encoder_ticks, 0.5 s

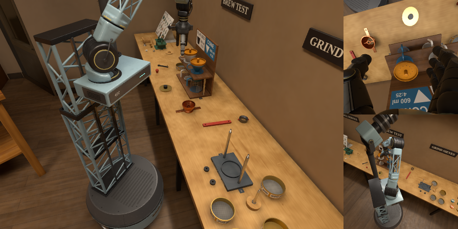R joints -59 35 29 104 -21 48 -21, 164 644 1178, -2 -1 -100, -47 88 0, 139, tips 0 -83 176, 30 81 178, 0 80 178, -30 81 178. Torso joints 708. Base. Camera 782 -644 1738, -37 68 -63, 88 48 0
1382,2443,2380,3226,1811,2591,1813,139,0,-83,176,30,81,178,0,80,178,-30,81,178,708,0,0,2048

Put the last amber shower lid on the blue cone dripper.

done
